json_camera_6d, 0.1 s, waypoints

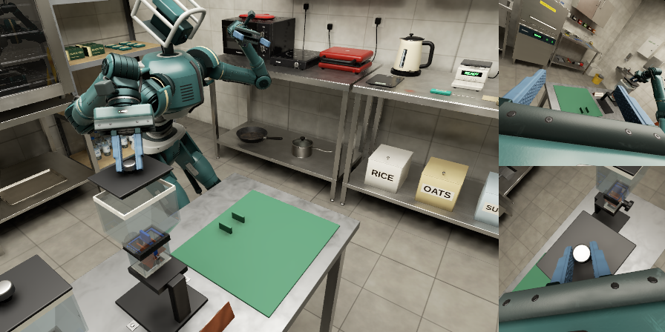R -240 0 667, 15 97 -18, -98 11 -19, 27. L 21 -497 1318, 39 52 -76, -88 -4 -48, 110. Base. Camera 738, -2 -86 -51
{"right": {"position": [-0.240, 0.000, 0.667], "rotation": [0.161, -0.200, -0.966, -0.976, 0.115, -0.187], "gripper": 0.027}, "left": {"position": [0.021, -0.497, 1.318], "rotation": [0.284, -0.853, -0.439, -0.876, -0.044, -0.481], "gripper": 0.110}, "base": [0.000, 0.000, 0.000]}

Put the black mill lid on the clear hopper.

{"right": {"position": [-0.237, 0.021, 0.670], "rotation": [0.168, -0.194, -0.967, -0.973, 0.122, -0.194], "gripper": 0.019}, "left": {"position": [0.021, -0.497, 1.318], "rotation": [0.284, -0.852, -0.439, -0.876, -0.044, -0.480], "gripper": 0.110}, "base": [0.000, 0.000, 0.000]}
